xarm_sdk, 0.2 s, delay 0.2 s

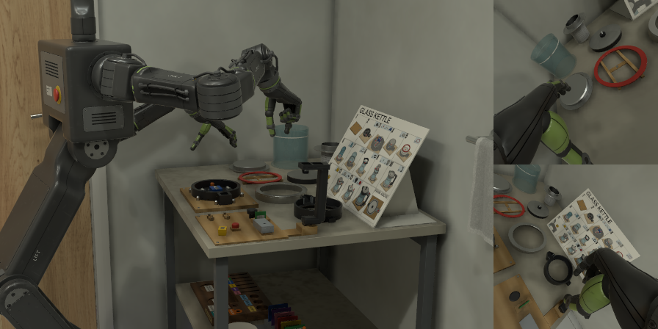R 451 -285 255, -1 1 -100, 97 22 -1, 23, tips 15 20 124, 15 73 125, 6 44 74, -10 40 66, -22 39 59. L 549 277 86, -1 2 -100, -99 13 1, 96, tips 15 29 113, 21 -122 113, 4 -124 114, -13 -123 111, -28 -116 93. Base. Camera -569 -1844 623, 49 84 -24, 86 -51 0
right.set_servo_cartesian([451.4, -284.6, 255.1, -179.6, -0.4, 102.9])
right.set_gripper_position(206)
right.move_thumb(14.8, 20.3, 124.1)
right.move_index(15.1, 73.4, 125.3)
right.move_middle(6.1, 43.7, 74.2)
right.move_ring(-9.6, 40.2, 66.2)
right.move_little(-21.5, 39.0, 59.1)
left.set_servo_cartesian([548.8, 277.5, 85.8, 179.3, 1.0, -97.7])
left.set_gripper_position(850)
left.move_thumb(15.2, 29.4, 113.2)
left.move_index(21.0, -122.3, 113.3)
left.move_middle(3.9, -123.5, 113.9)
left.move_ring(-12.6, -122.8, 111.0)
left.move_little(-28.0, -116.5, 92.8)
base.move(0.0, 0.0, 0.0)

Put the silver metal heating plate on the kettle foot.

right.set_servo_cartesian([451.4, -284.9, 255.1, -179.7, -0.4, 102.9])
right.set_gripper_position(200)
right.move_thumb(14.9, 20.4, 124.1)
right.move_index(15.0, 72.8, 125.2)
right.move_middle(5.7, 43.3, 73.5)
right.move_ring(-9.6, 40.2, 66.3)
right.move_little(-21.3, 38.9, 58.3)
left.set_servo_cartesian([645.7, 271.1, 59.3, 180.7, 1.0, -92.5])
left.move_thumb(15.2, 18.8, 117.6)
left.move_index(20.9, -114.6, 117.2)
left.move_middle(3.9, -119.2, 115.6)
left.move_ring(-12.6, -122.5, 111.1)
left.move_little(-28.9, -118.9, 90.0)
base.move(-0.1, 0.0, 0.0)
